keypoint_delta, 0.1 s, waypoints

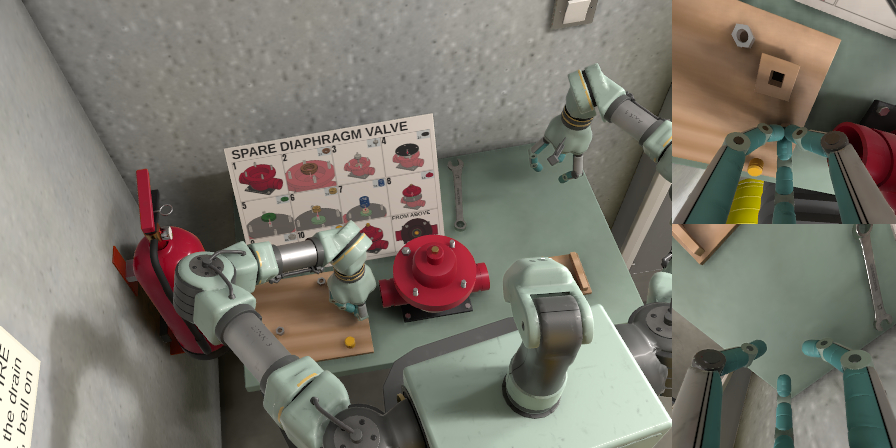R 358 1198 947, -11 99 1, -46 -7 89, 47, tips 0 -31 147, 27 16 146, -27 16 147. L -85 1277 670, 0 100 0, 59 0 81, 2, tips 0 9 146, 7 -4 146, -9 -4 146. Camera 1307, -8 82 57, 100 10 0

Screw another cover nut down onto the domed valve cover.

R500500500501500496497499504t500501499i500500500m500501500 L501446501497500497502500504t500496498i493504496m507504496
